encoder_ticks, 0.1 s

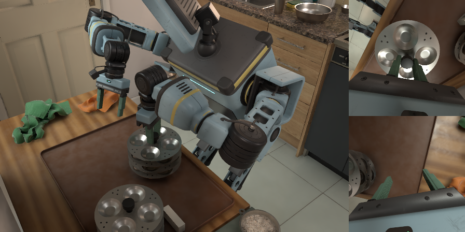R joints 151 43 -98 123 -85 79 59, 475 -142 126, 32 11 -94, 35 -94 1, 82. L joints 133 27 -77 108 -76 103 -164, 447 82 128, 0 -1 -100, 92 38 -1, 30. Torso joints 307. Base. Camera 911 746 796, -52 -62 -59, -77 64 0
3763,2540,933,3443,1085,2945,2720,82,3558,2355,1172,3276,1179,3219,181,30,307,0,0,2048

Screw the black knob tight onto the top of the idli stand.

3763,2540,932,3443,1085,2945,2721,82,3556,2354,1175,3276,1178,3222,159,41,307,0,0,2048
